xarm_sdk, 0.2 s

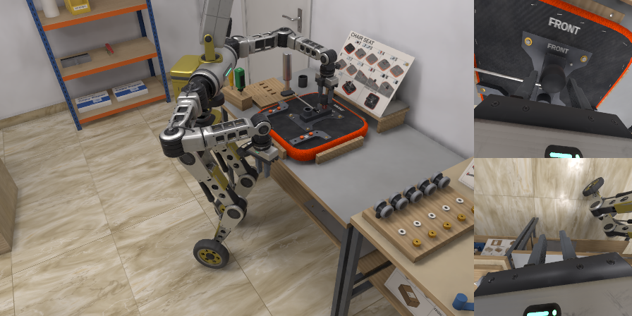R 354 -382 208, 1 1 -100, -87 49 0, 26. L 501 271 160, 0 0 -100, 74 -67 0, 59. Base. Camera 636 -1413 1127, -27 74 -62, 95 29 -7
right.set_servo_cartesian([354.2, -382.2, 207.7, -179.9, 1.0, -119.5])
right.set_gripper_position(203)
left.set_servo_cartesian([500.8, 270.9, 159.7, -180.0, 0.1, 47.8])
left.set_gripper_position(456)
base.move(0.0, 0.0, 0.0)

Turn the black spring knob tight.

right.set_servo_cartesian([354.1, -382.2, 207.9, -179.9, 1.0, -119.5])
left.set_servo_cartesian([500.7, 271.0, 159.6, -179.9, 0.2, 47.8])
